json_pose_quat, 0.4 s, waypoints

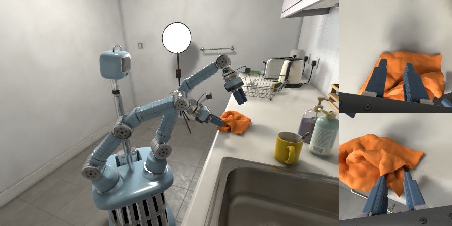R 355 436 949, 22 79 -58, 96 -27 0, 29. L 328 591 1018, 47 22 -86, 42 -91 0, 30. Camera 1012 -49 1350, -87 30 -39, 36 93 -7
{"right": {"position": [0.355, 0.436, 0.949], "rotation": [0.277, -0.709, -0.535, -0.367], "gripper": 0.029}, "left": {"position": [0.328, 0.591, 1.018], "rotation": [0.059, -0.941, -0.209, -0.260], "gripper": 0.030}}

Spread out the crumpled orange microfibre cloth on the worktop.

{"left": {"position": [0.398, 0.536, 0.997], "rotation": [0.003, -0.962, -0.011, -0.274]}}
